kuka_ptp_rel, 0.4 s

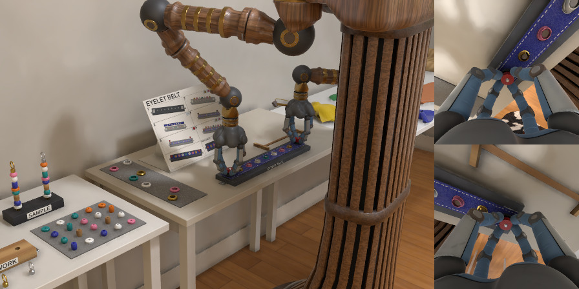R joints 107 54 -130 138 38 -95 159, 339 -324 50, 0 0 -100, -46 -89 0, 22, tips 0 -22 178, 19 6 177, 6 20 177, -23 2 178. L joints 19 98 -146 131 52 -44 -160, 388 121 50, 0 0 -100, -25 -97 0, 25, tips 0 24 179, 20 -6 177, 2 -20 178, -21 -6 179. Torso joints 479. Base. Camera -726 1727 942, 55 -75 -38, -81 -59 1

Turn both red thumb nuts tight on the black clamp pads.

R: GRIP(7.2)
R: SET_thumb({thumb_x 0.0, thumb_y 1.1, thumb_z -1.1})
R: SET_index({index_x 0.4, index_y -3.0, index_z 1.0})
L: PTP_REL {A1 0.19, A2 1.24, A3 0.44, A4 1.06, A5 0.47, A6 0.11, A7 0.06}
L: GRIP(30.9)
L: SET_thumb({thumb_x 0.0, thumb_y 8.3, thumb_z 1.5})
L: SET_index({index_x 8.4, index_y -4.0, index_z 1.7})
L: SET_middle({middle_x -0.7, middle_y -8.1, middle_z 1.5})
L: SET_ring({ring_x -8.7, ring_y 0.0, ring_z 1.6})
